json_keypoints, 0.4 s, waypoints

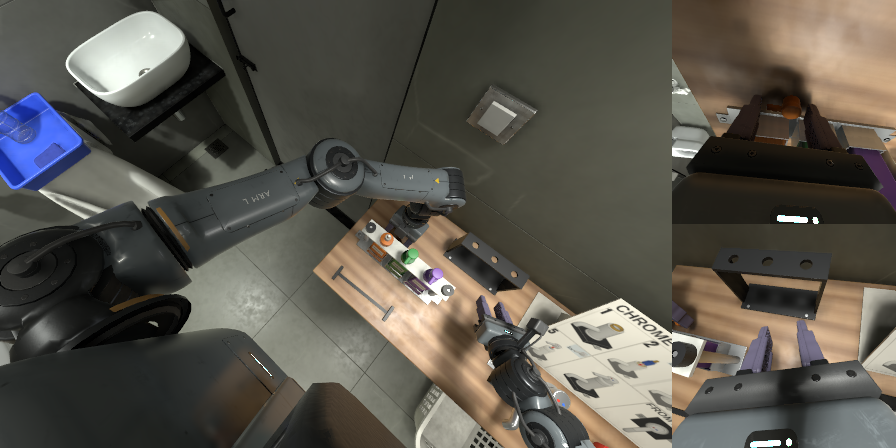R 472 -265 1005, 70 25 -67, 34 -94 1, 36. L 486 30 923, -26 1 -97, -4 -100 0, 60. Base. Camera 200 34 1704, 24 21 -95, 66 -76 0
{"right": {"points": [388.4, -294.6, 1085.7, 462.5, -238.3, 1004.9, 481.7, -291.3, 1005.2]}, "left": {"points": [517.7, 29.4, 1038.6, 484.7, -9.9, 922.9, 488.2, 70.5, 922.6]}, "base": [0.0, 0.0, 0.000]}

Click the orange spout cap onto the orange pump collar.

{"right": {"points": [388.6, -294.6, 1085.6, 462.7, -238.2, 1004.8, 481.9, -291.2, 1005.1]}, "left": {"points": [516.4, 29.7, 1031.5, 483.7, -9.6, 915.7, 487.3, 70.7, 915.4]}, "base": [0.1, 0.0, 0.000]}
